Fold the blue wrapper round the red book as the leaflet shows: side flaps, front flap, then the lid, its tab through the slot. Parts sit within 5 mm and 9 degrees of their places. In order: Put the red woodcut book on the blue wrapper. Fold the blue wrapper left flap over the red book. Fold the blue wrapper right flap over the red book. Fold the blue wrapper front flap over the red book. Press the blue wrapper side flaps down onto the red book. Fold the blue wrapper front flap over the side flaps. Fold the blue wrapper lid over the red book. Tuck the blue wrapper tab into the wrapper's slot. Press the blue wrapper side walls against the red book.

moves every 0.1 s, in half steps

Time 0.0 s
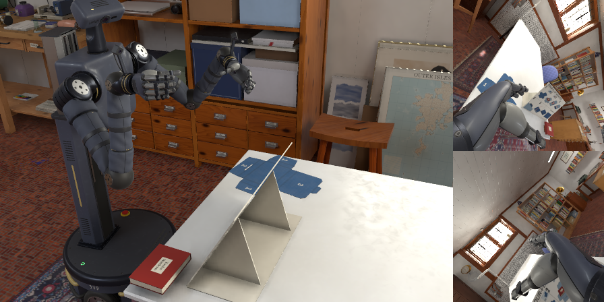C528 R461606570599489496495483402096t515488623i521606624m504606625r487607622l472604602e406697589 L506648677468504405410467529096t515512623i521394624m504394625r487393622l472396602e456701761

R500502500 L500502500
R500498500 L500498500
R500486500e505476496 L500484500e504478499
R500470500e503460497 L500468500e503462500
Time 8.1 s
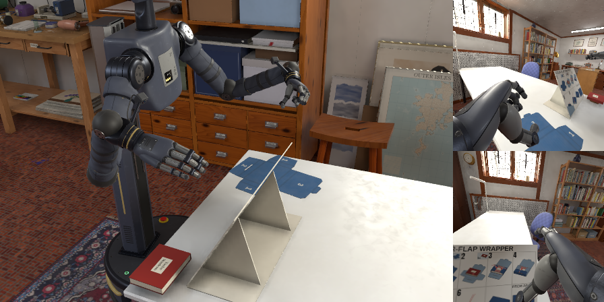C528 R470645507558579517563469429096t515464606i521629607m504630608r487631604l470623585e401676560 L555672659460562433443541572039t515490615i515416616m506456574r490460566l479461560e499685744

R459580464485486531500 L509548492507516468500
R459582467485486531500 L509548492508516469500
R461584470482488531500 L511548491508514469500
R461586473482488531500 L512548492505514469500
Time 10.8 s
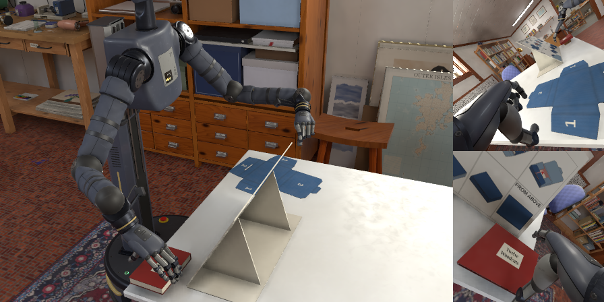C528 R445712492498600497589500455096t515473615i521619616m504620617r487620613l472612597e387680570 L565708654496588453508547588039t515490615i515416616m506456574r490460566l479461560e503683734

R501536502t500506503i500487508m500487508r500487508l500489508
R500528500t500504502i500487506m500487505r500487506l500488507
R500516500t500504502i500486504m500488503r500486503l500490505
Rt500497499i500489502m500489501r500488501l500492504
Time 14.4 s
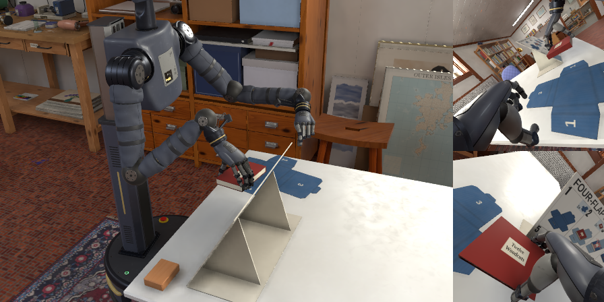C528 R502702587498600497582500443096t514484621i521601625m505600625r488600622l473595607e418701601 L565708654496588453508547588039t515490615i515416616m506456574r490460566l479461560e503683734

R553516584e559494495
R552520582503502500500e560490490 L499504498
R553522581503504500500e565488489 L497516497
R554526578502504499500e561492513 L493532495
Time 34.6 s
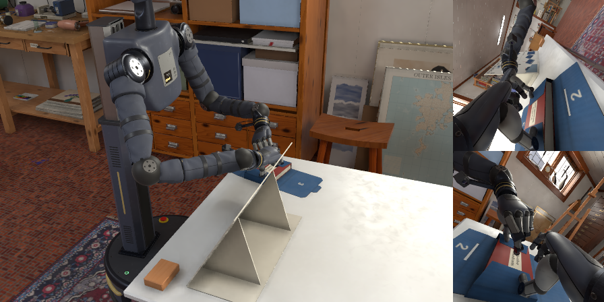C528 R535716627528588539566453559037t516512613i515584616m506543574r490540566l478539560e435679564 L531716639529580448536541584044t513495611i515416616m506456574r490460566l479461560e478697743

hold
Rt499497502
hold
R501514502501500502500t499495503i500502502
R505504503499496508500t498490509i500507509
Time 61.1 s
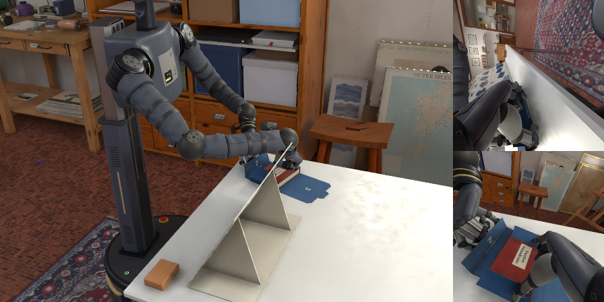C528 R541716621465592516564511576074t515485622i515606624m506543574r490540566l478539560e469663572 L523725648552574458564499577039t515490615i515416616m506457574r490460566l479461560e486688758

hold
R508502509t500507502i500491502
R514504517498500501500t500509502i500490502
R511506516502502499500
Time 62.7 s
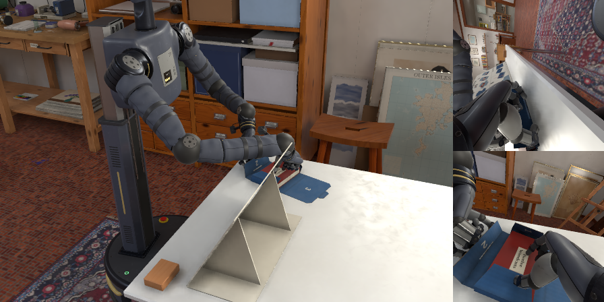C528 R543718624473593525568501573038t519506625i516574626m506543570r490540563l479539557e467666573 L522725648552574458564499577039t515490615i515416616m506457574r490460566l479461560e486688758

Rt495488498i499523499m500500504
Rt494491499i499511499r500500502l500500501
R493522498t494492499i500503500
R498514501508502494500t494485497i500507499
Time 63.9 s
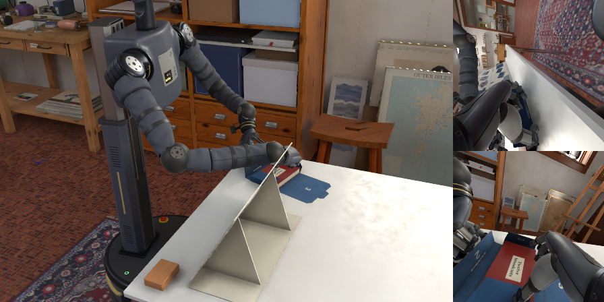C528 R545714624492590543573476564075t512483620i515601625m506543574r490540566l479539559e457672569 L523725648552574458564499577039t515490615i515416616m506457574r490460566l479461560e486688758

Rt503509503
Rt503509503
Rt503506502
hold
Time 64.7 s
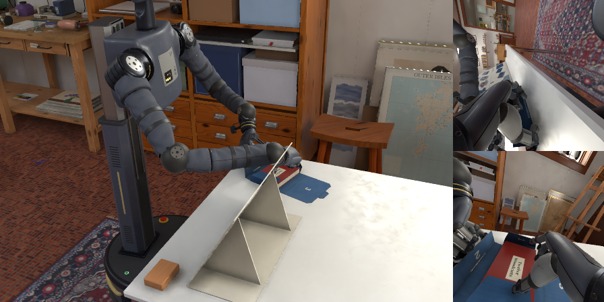C528 R545714624492590544573475564065t516494625i520606624m506543574r490540566l479539559e457672569 L523725648552574458564499577039t515490615i515416616m506457574r490460566l479461560e486688758

Ri503508497
Ri502509496
Ri501511494
Ri501509495
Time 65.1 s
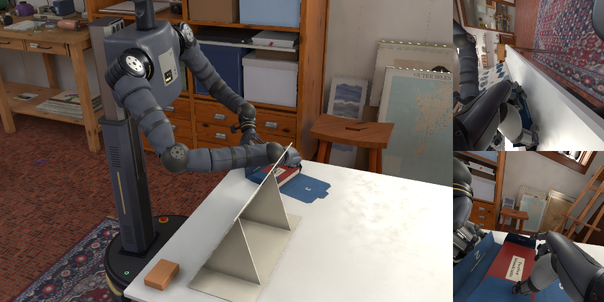C528 R545714624492590544573475564070t517494624i523616620m506543574r490540566l479539559e457672569 L523725648552574458564499577039t515490615i515416616m506457574r490460566l479461560e486688758

R500502500i501507495
Ri501507495
R500502500i501507495
Ri501507495
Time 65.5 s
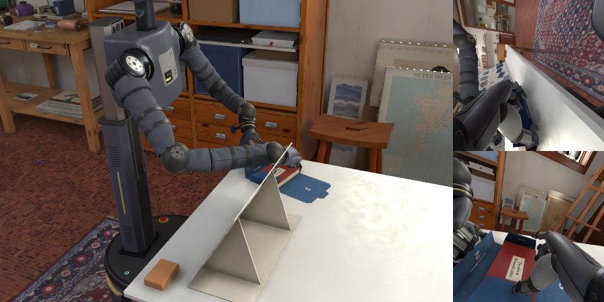C528 R545714624492590544573475564073t517494624i524622616m506543574r490540566l479539559e457672569 L523725648552574458564499577039t515490615i515416616m506457574r490460566l479461560e486688758

Ri500507495
Rt502494500i500507495
Rt500481494i501507495
Rt499478492i501507495
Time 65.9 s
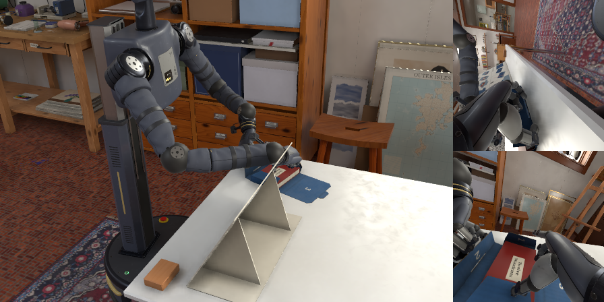C528 R545714624492590544573475564084t518487623i525630611m506543574r490540566l479539559e457672569 L523725648552574458564499577039t515490615i515416616m506457574r490460566l479461560e486688758

Rt498478488i502506494
Rt498487492i501506494
Rt498491492i501508492
Rt497495494i501508491
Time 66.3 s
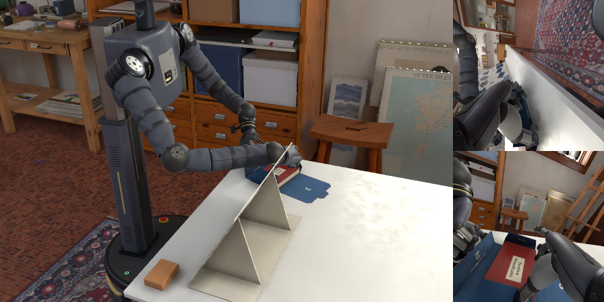C528 R545714624492590544573475564096t516466612i526638603m506543574r490540566l479539559e457672569 L523725648552574458564499577039t515490615i515416616m506457574r490460566l479461560e486688758

Rt497497496
Rt497501501
Rt501503504i500501499
Rt502507507
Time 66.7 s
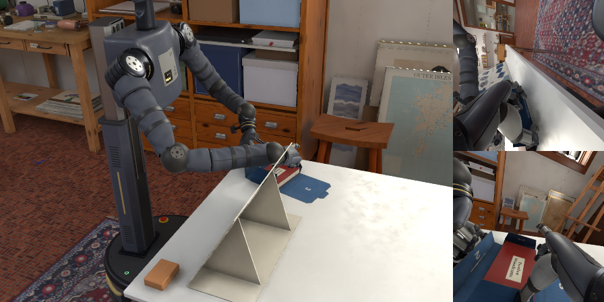C528 R545714624492590544573475564096t513465610i527643597m506543574r490540566l479539559e457672569 L523725648552574458564499577039t515490615i515416616m506457574r490460566l479461560e486688758

Rt502511508
Rt502514508
Rt502512506
hold
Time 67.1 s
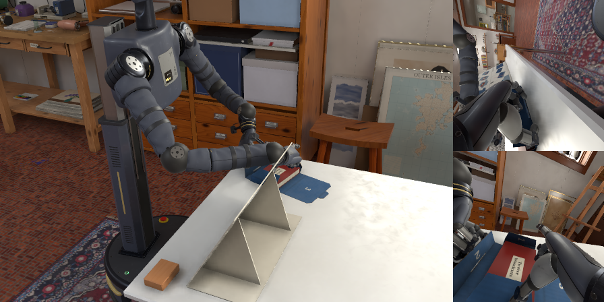C528 R545714624492590544573475564096t516478619i527643597m506543574r490540566l479539559e457672569 L523725648552574458564499577039t515490615i515416616m506457574r490460566l479461560e486688758

hold
hold
R501508504491494511500
R501514507482490518500
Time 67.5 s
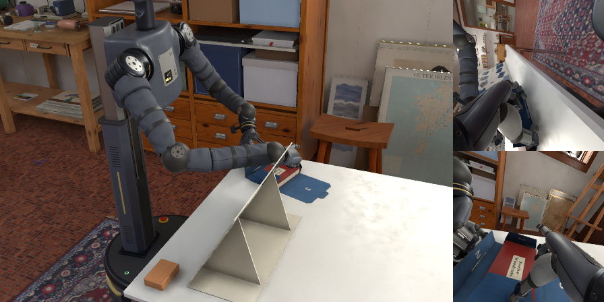C528 R545714625488590541572479566096t517481620i527643597m506543574r490540566l479539559e458671569 L523725648552574458564499577039t515490615i515416616m506457574r490460566l479461560e486688758

R504518507477488520500
R504518507479488518500
R503510503486492512500
R500504500495498504500
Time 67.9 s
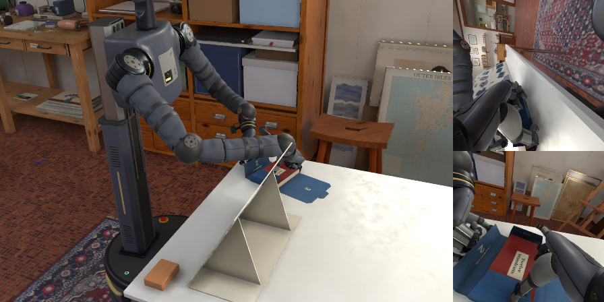C528 R545717626475593527569497573096t517481620i527643597m506543574r490540566l479539559e467666573 L523725648552574458563499577039t515490615i515416616m506457574r490460566l479461560e486688758

hold
hold
hold
Rt498508503i492479519
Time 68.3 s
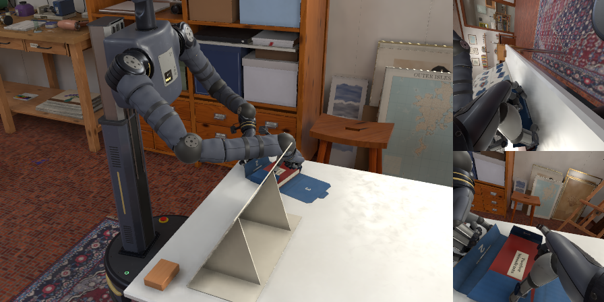C528 R545717625474593527569498573096t517481620i527643597m506543574r490540566l479539559e467666573 L523725648552574458564499577039t515490615i515416616m506457574r490460566l479461560e486688758

Rt497509504i488462527
Rt497509503
Rt498506501
Ri499491503
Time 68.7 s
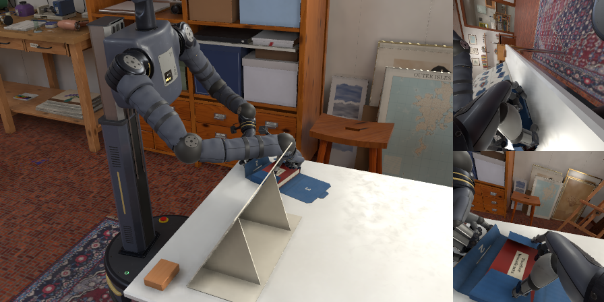C528 R545717625474593527569498573070t514491624i515608623m506543574r490540566l479539559e467666573 L523725648552574458564499577039t515490615i515416616m506457574r490460566l479461560e486688758

Rt500501500
Rt500499500i500497501
Rt501498500
hold
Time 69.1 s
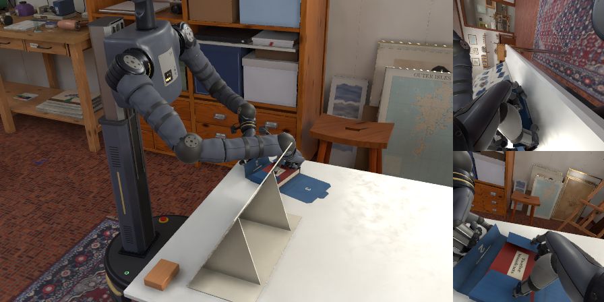C528 R545717625474593527569498573068t514491624i515604624m506543574r490540566l479539559e467666573 L523725648552574458564499577039t515490615i515416616m506457574r490460566l479461560e486688758

Rt501498500i500499500
Ri499500500
Rt500498500i500501500
hold
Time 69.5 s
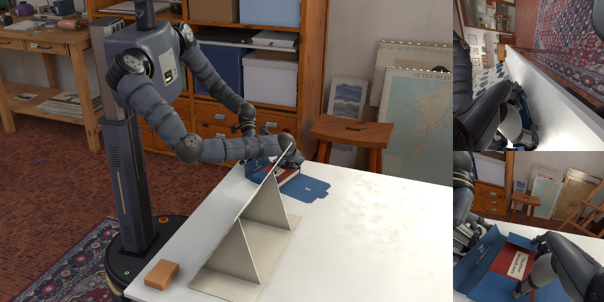C528 R545717625474593527569498573071t515488623i515605624m506543574r490540566l479539559e467666573 L523725648552574458564499577039t515490615i515416616m506457574r490460566l479461560e486688758

hold
R497508497498500501500 L503502497498506501500
R496514495497498503500 L506504495497512503500
R497520497 L508504493497514503500
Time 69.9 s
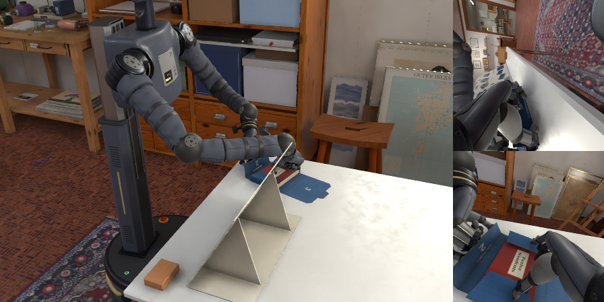C528 R544718625474593526569499573071t515488623i515605624m506543574r490540566l479539559e467666573 L523725648550574456566500575039t515490615i515416616m506457574r490460566l479461560e488687758

R499520498t500499500i500500499 L506504495497514503500
R496518498498500501500 L507502496498510501500
L507502496501508502500
Rt499502501 L505502496501506502500
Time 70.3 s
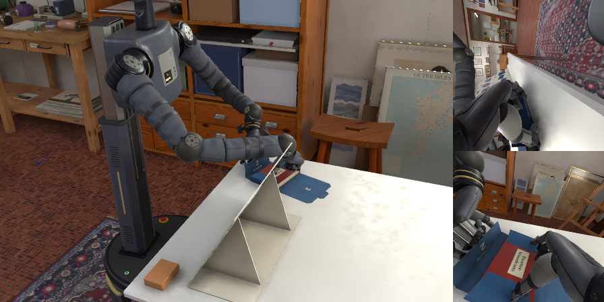C528 R545719625473593525568500573074t516485622i516605624m506543574r490540566l479539559e468666574 L524725646545574450573502569039t515490615i515416616m506457574r490460566l479461560e491685757

Rt499503501 L503504497500504500500r499499500
Rt498504501i499501499 L503504497
Rt498505501 Lt500500499
hold
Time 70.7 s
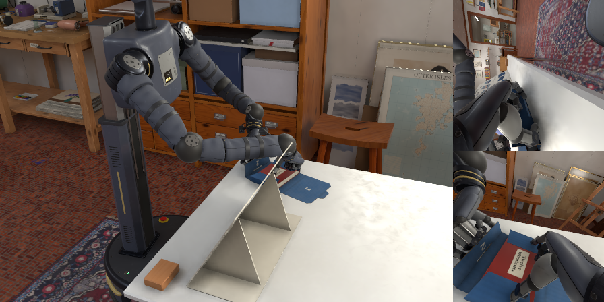C528 R544719625473593525568500573074t516485622i515605624m506543574r490540566l479539559e468666574 L524725646544574449574502567039t515490615i515416616m506457574r490459566l479460560e492685757

Rt498506502i499502499
Lt499500500r501500500
Rt498507502
L504504499r501501500
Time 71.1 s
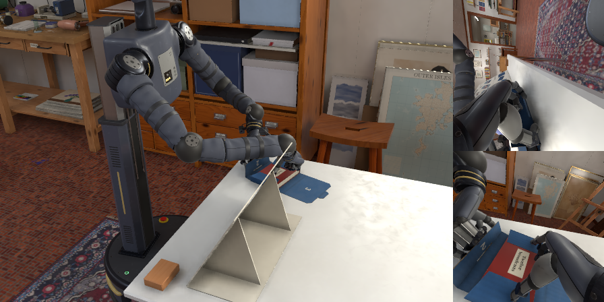C528 R544719625473593525568500573074t516486622i515605624m506543574r490540566l479539559e468666574 L524725646544574449574502567039t515490614i515416616m506457574r490459566l479460560e492685757

Rt498507502
hold
Rt498508502 Lr499500500
hold
Lt498500501
Ri500501500
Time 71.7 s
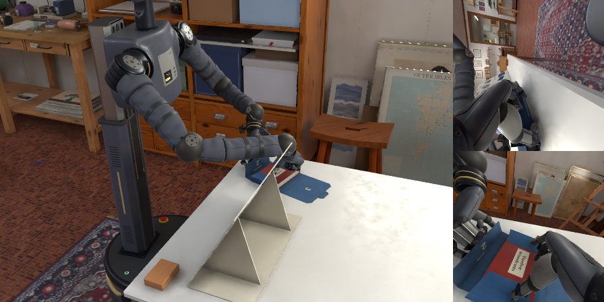C528 R544719625473593525568501573073t516486622i515606624m506543574r490540566l479539559e468666574 L525725646544574449574502567038t516490614i515416616m506457574r490460566l479460560e492685756

Rt498509503 L505502496502502499500
L506502495505502496500t498501500
Rt497509502 L506500495506502495500
Rt497509502i499498501 L505500493508502491500
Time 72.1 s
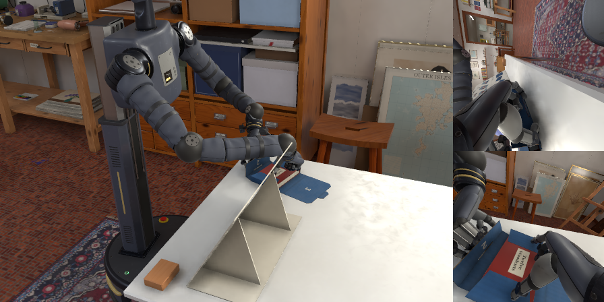C528 R544719625472593524568501573074t516487623i515608623m506543574r490540566l479539559e468666574 L525725646546574452574497567038t516490615i515416616m506457574r490460566l479460560e493685756

L505498493509502489500
Ri500497501 L508496493510502487500t496501500
Ri500497501 L508496493510504487500
Ri500497501 L506498495507504489500
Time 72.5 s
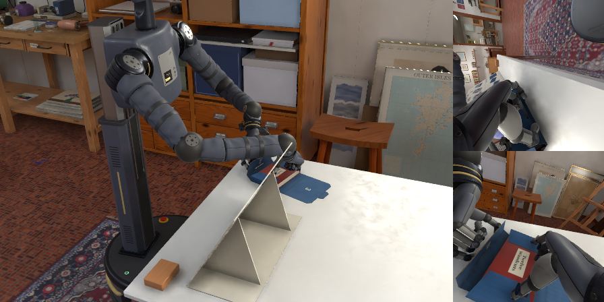C528 R544719625473593524568501573073t515487623i515606623m506543574r490540566l479539559e468666574 L526724645552573456575486565039t516490615i515416616m506457574r490460566l479460560e494685754

Rt497510502i500497501 L505500496503502495500t496501500
hold
Rt497510502i500497501
Rt497508502
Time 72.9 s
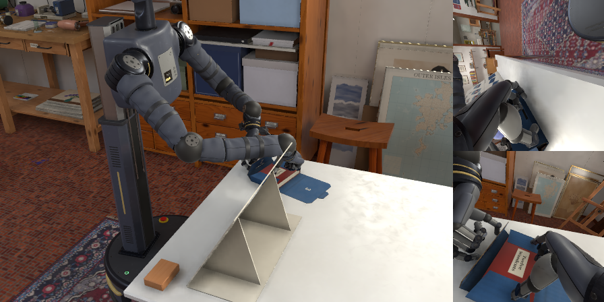C528 R544719625473593525568501573073t515487622i515605624m506543574r490540566l479539559e468666574 L526724645553572456575484565039t515490615i515416616m506457574r490460566l479460560e495685754

Rt496507501
hold
hold
L503502497
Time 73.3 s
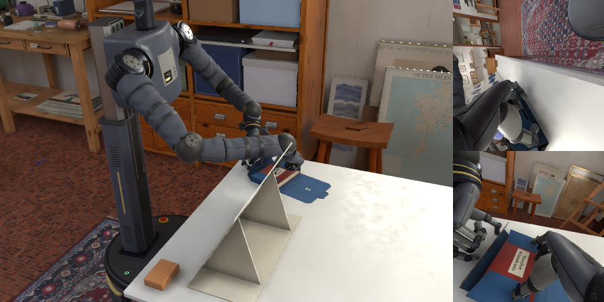C528 R544718625473593525568501573071t515488623i515605624m506543574r490540566l479539559e468666574 L526723645553572456575484565039t515490615i515416616m506457574r490460566l479460560e495685754

L506502495502488499500
Rt496505500 L509502489502476499500
Ri500499500 L511500488500476500500
L513496491498482501500t498501500
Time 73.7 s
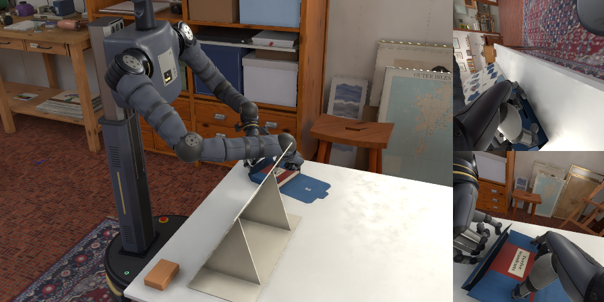C528 R544718625473593524568501573071t516488622i515605624m506543574r490540566l479539559e468666574 L528723643559572465564484575038t514490615i515416616m506457574r490460566l479460560e492687751

Rt495504500 L515496493
L515494493498500501500
Rt493505501 L513496491501504502500t498502500
Rt495505501 L513496491502504499500t500501500
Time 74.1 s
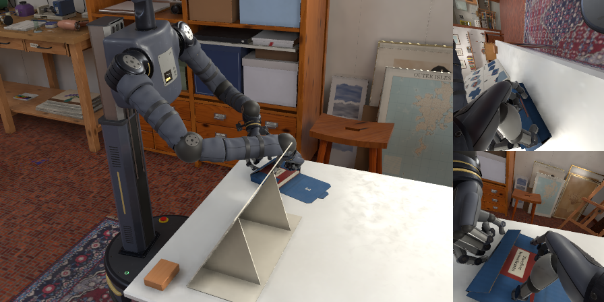C528 R544718625473593525568501573072t515487622i515604624m506543574r490540566l479539559e468666574 L530721642559573465564484575040t513491615i516416616m506457574r490460566l479460560e493687749

Rt495506501i500501499 L509494492508504491500t502500500
Rt495506501i500502499 L505494493514506483500
Ri500503498 L505496493511512482500
Ri500504498 L506500495507516489500
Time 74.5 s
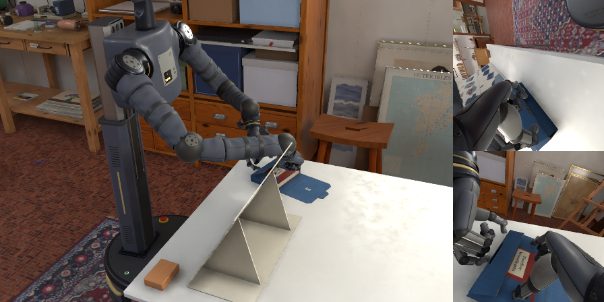C528 R544718625473593524568501573071t515488622i515604624m506543574r490540566l479539559e468666574 L531719641564569466567472569039t515491615i516416616m506457574r490460566l479460560e496686747

L509500495505518490500i498500500
Ri501504498 L508502493505520490500
Rt496505500i501505497 L509504495502526499500
L510506494498530507500i498500500
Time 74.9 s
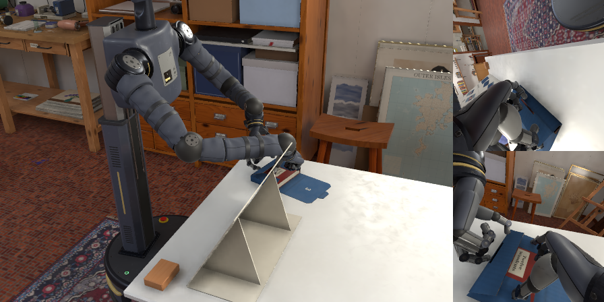C528 R544718625472593524568501573072t515488622i515606623m506543574r490540566l479539559e468666574 L532719640560567456577468556039t515491615i515417616m506457574r490460566l479460560e501683747

L512512495495524515500
Rt496505501i500505498 L510516497493514522500i499499500
L509518498493506522500
Rt497505501i500504498 L507520499494502518500
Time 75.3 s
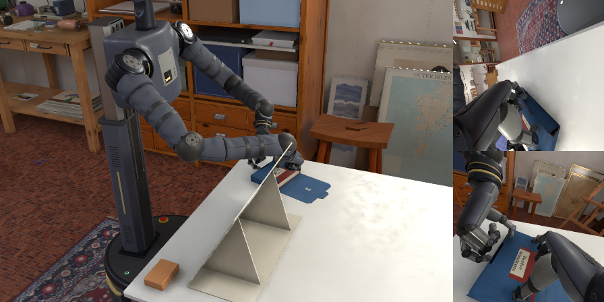C528 R544718625472593524568502573074t514487622i515609622m506543574r490540566l479539559e468666574 L533721639545572448585482549039t513490614i514416615m506457574r490460566l479460560e504680746

Rt497505501 L504518499496500511500t501500500i500499501
Ri500502499
Rt498505501i500502499 Lt504500501
Lt505500501
Ri500501499
Lt506500501
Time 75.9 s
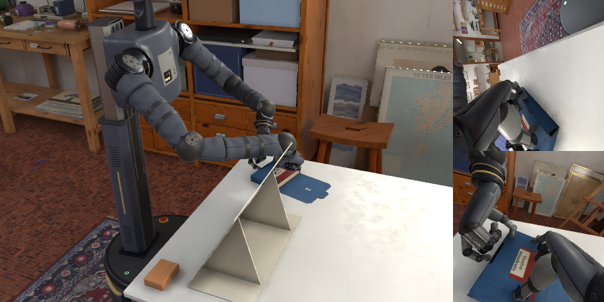C528 R544718625472593524568502573073t514488622i515608623m506543574r490540566l479539559e468665574 L533721640544572447585484550039t512490614i514416616m506457574r490460566l479460560e504680747

Li500499500
Lt507500501
Lt507500501
Lt508500501
hold
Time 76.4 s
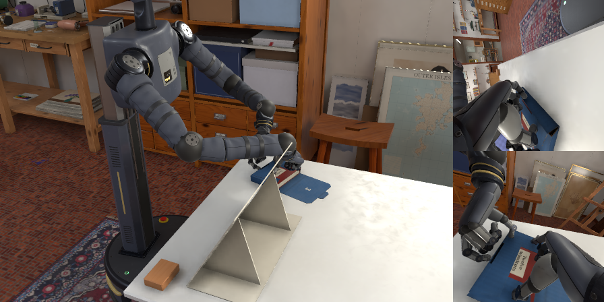C528 R544718625472593524568502573073t514488622i515607623m506543574r490540566l479539559e468666574 L533721639544572447585484550039t513490614i515416616m506457574r490460566l479460560e504680747

Lt508500501i500500501
L502518499t508500501
Lt509500501
Lt509500501
Li500499500
Lt509500501
hold
Lt509500501i499499500
Lt510500501
hold
Ri500503498 Li499500500
Ri500503498
Ri500503498
hold
Lt510499501
Li499500500
hold
Lt511499500
hold
Li499501499
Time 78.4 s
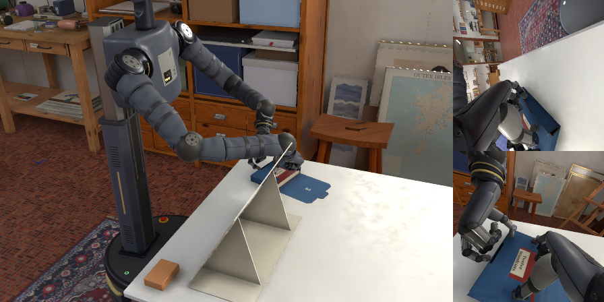C528 R544718625472593524568502573073t515488622i515608623m506543574r490540566l479539559e468666574 L533720639545572447585484549039t515490615i515415615m506457574r490460566l479460560e504680746

hold
Li498501500
Lt510499500
Li499502500
Lt509499500i499502500
hold
hold
Lt508499501i499502501
hold
Li500502501
Lt508498500
Lt507498500
hold
hold
Lt506498500
Lt506497500
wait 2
Li500502500
hold
Ri501502498
R499514498
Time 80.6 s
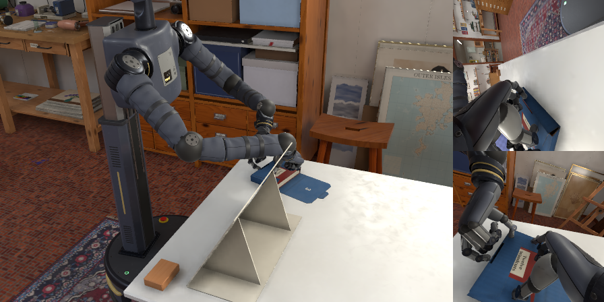C528 R544718625472593524568502573073t514488622i515608623m506543574r490540566l479539559e468666574 L533720639544572446586484549039t514490615i515416616m506457574r490460566l479460560e504680746

R499504498
R500488500 Lt506497501i501502500
R502468499i500503498
R503464500t502497501i500501500
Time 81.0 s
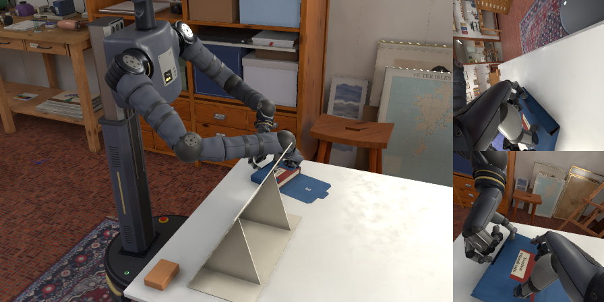C528 R544715625472593524568501573068t513492623i516606623m506543574r490540566l479539559e467665572 L533720639544572447585484550039t514490615i515416616m506457574r490460566l479460560e504680747

R502482499t502496500i499500500 Lt505497501
R503498497
hold
Rt501499500i500499500
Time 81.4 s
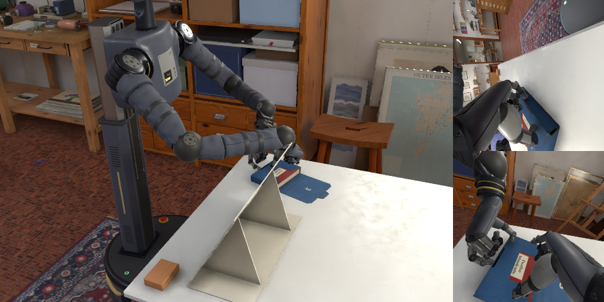C528 R544712625473593525568500573071t514489623i515606623m506543574r490540566l479539559e467664571 L533720639544572447585484550038t513490615i516416616m506457574r490460566l479460560e504680747

Lt506497501i499501500
hold
R506506498
hold
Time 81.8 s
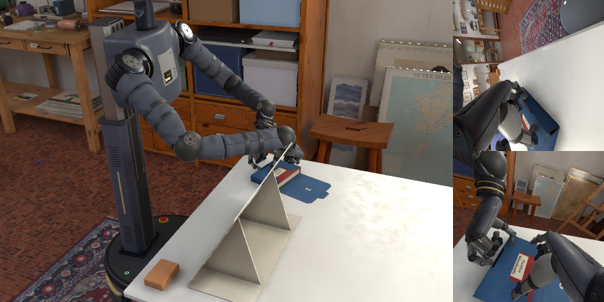C528 R544712625473593525568500573072t515488623i515605623m506543574r490540566l479539559e467664572 L533721639544572447585484550038t513490615i515417616m506457574r490460566l479460560e504680747

Lt507497501
hold
hold
hold
hold
Lt508497501
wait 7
R511496491497514500500t500508501i500485502
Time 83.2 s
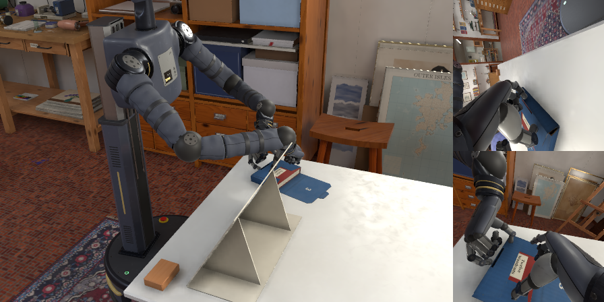C528 R544712624473593525569501572071t515488623i515605624m506543574r490540566l479539559e467664572 L533721639544572447585484550038t513490615i515416616m506457574r490460566l479460560e504680747

R520488483493528501500t500512502i500481497 Lt509497501i499500500
R525490476490534501500t500512501i500484495
R529498475490534501500t500510498i501487484e497482481
R530504474490534501500t500510492i501489486
